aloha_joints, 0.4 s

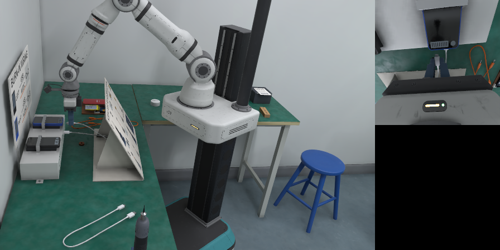R joints 37 48 104 0 29 -6, 478 -317 103, -2 1 -100, -51 -86 0, 11. Torso joints 606. Base. Camera 1150 941 828, -67 -60 -44, -70 70 13
[0.646, 0.837, 1.820, -0.009, 0.500, -0.104, 0.10, 0.606, 0.000, 0.000, 0.000]

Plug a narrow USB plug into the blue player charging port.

[0.646, 0.848, 1.785, -0.008, 0.524, -0.096, 0.00, 0.606, 0.000, 0.000, 0.000]
